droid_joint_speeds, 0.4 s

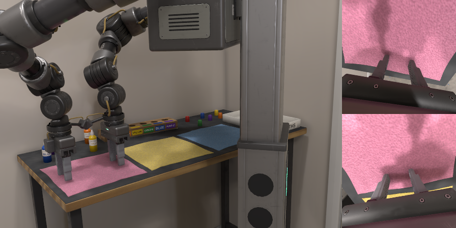R joints 72 -3 -124 96 -59 -22 133, 349 -28 17, 0 0 -100, 82 -57 0, 46. L joints 70 13 -113 87 -62 -18 38, 448 117 17, 0 0 -100, -82 57 0, 46. Torso joints 831. Base. Camera -196 963 425, 33 -92 -23, -94 -33 -4

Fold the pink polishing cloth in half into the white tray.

[-0.02, 0.00, -0.01, -0.03, 0.02, -0.01, -0.03, 0.58, -0.02, -0.01, -0.01, -0.04, 0.02, 0.00, -0.03, 0.58, 0.000, 0.000, 0.000, 0.000]
